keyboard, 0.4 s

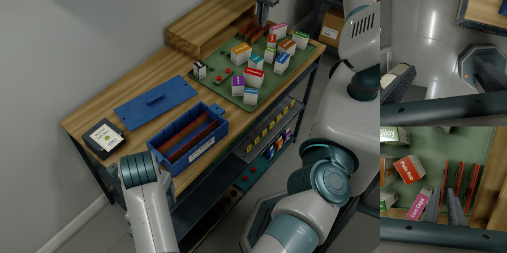R 261 990 1356, 0 100 0, -73 1 69, 16. L -140 815 324, 0 100 0, 39 0 92, 128. Base. Camera 1087, -6 79 61, 100 8 0

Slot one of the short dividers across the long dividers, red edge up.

R> d1 f37 w1
